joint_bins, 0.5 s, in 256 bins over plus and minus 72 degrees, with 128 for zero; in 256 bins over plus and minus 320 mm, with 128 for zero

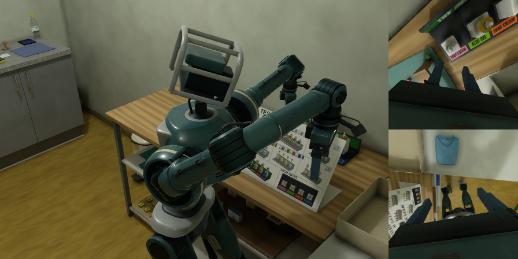R joints 134 18 -102 84 -49 98 -116, 413 -50 446, 0 0 -100, 0 -100 0, 110. L joints -51 122 -76 64 -134 -61 -81, 104 764 143, 0 0 -100, 43 -90 0, 44. Torso joints 439. Base. Camera 554 -971 1073, -43 75 -50, 88 47 -4

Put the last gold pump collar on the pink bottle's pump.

128 128 128 128 128 128 128 255 128 128 128 128 128 128 128 103 128 113 133 128
